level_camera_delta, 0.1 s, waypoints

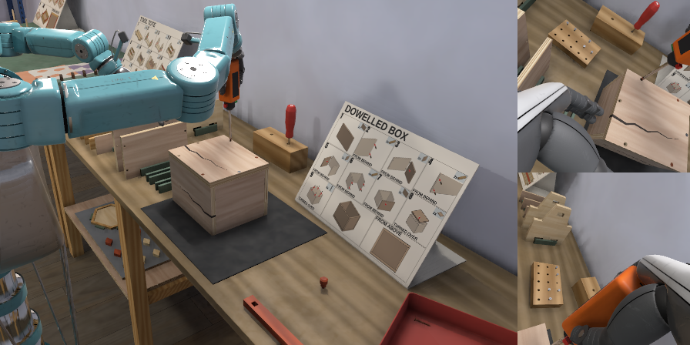R -67 434 1257, -2 100 5, 29 -4 96, 33, tips 27 22 124, 19 72 125, 3 68 123. L -265 484 1211, 54 44 -72, -35 -66 -66, 96, tips 15 12 123, 21 -106 124, 4 -106 125. Base. Camera 739, 1 48 88, 100 -1 0

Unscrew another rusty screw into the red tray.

R502520498498500500485t493536487i501475492m501492498 L503502502499499501499t500500501i500500500m500499500 B500501500
